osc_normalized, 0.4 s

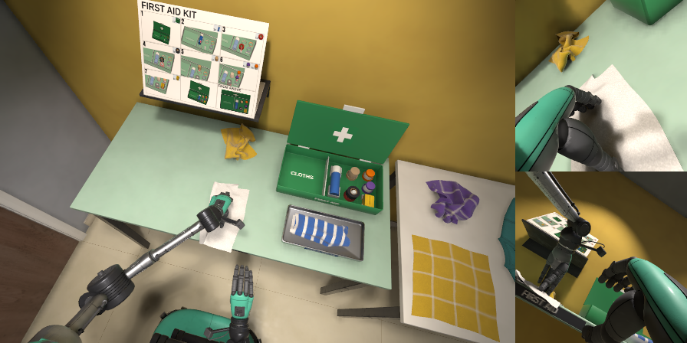R 388 -102 30, 94 18 -28, 27 5 96, 68, tips 15 5 124, 21 88 125, 4 89 125, -13 89 122, -27 89 109. L 606 12 16, 0 -1 -100, -100 0 0, 96, tips 15 12 123, 21 -104 125, 4 -106 125, -13 -106 121, -28 -102 104. Base. Camera 271 -148 1019, 48 7 -87, 23 -97 5

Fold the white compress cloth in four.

[0.000, 0.000, 0.000, 0.000, 0.000, 0.000, -0.43, 0.000, 0.000, 0.000, 0.000, 0.000, 0.000, 0.000, 0.000, 0.000, 0.000, 0.000, 0.000, 0.000, 0.000, 0.000, 0.004, -0.001, -0.013, 0.007, -0.010, 0.000, -1.00, 0.000, 0.000, 0.000, 0.000, 0.000, 0.000, 0.000, 0.000, 0.000, 0.000, 0.000, 0.000, 0.000, 0.000, 0.000, 0.000, 0.000, 0.000]
